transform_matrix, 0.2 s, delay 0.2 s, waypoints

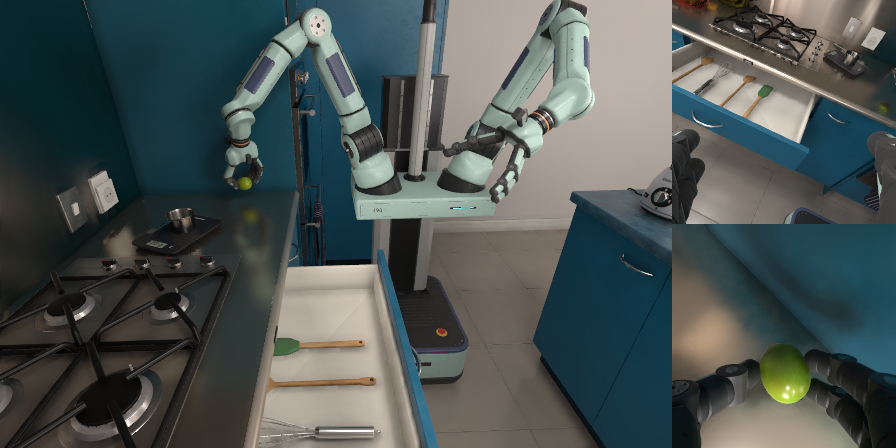R 105 -663 231, -39 -14 -91, -64 75 17, 39, tips 0 -32 176, 15 28 178, -15 31 178. L 504 7 390, 15 -81 -57, -88 -37 30, 152, tips 0 92 177, 15 -91 178, -15 -91 178. Camera 1334 -354 681, -89 2 -46, 3 100 -2
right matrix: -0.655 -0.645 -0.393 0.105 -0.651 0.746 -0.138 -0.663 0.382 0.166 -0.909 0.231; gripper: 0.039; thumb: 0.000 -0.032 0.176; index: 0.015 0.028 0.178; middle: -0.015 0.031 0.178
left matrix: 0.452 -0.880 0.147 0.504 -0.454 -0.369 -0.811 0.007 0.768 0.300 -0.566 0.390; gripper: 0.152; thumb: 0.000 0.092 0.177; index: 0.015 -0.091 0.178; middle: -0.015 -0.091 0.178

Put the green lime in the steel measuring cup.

right matrix: -0.642 -0.656 -0.396 0.107 -0.665 0.734 -0.139 -0.663 0.382 0.174 -0.908 0.240; gripper: 0.025; thumb: 0.000 -0.023 0.174; index: 0.015 0.023 0.177; middle: -0.015 0.024 0.176
left matrix: 0.452 -0.880 0.148 0.504 -0.453 -0.369 -0.811 0.008 0.768 0.300 -0.566 0.391
